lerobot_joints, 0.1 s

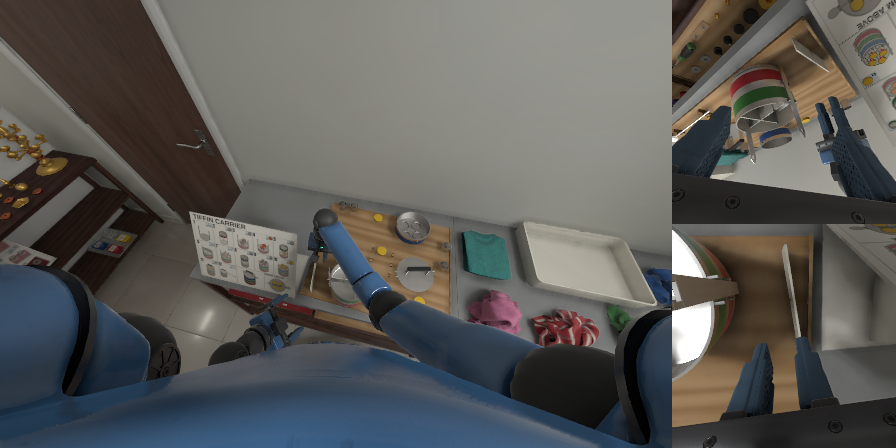R joints -34 24 70 9 -95 37, 468 91 134, -11 12 -99, 4 99 12, 24. L joints 10 -59 144 31 -54 -85, 233 148 241, 59 -32 -74, 76 52 38, 94. Torso joints 827. Base. Camera 100 5 940, 55 4 -84, 7 -100 0
{"right_j1.pos": -34.0, "right_j2.pos": 23.6, "right_j3.pos": 69.7, "right_j4.pos": 9.5, "right_j5.pos": -94.7, "right_j6.pos": 36.7, "right_grip.pos": 25, "left_j1.pos": 9.9, "left_j2.pos": -58.9, "left_j3.pos": 143.9, "left_j4.pos": 31.2, "left_j5.pos": -54.0, "left_j6.pos": -84.9, "left_grip.pos": 100, "t1.pos": 826.7, "forward.pos": 0.0, "left.pos": 0.0, "turn_left.pos": 0.0}

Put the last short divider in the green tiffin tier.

{"right_j1.pos": -34.9, "right_j2.pos": 25.6, "right_j3.pos": 63.9, "right_j4.pos": 9.5, "right_j5.pos": -90.5, "right_j6.pos": 36.9, "right_grip.pos": 25, "left_j1.pos": 9.8, "left_j2.pos": -59.0, "left_j3.pos": 143.9, "left_j4.pos": 31.1, "left_j5.pos": -53.9, "left_j6.pos": -84.8, "left_grip.pos": 100, "t1.pos": 826.7, "forward.pos": 0.0, "left.pos": 0.0, "turn_left.pos": 0.0}
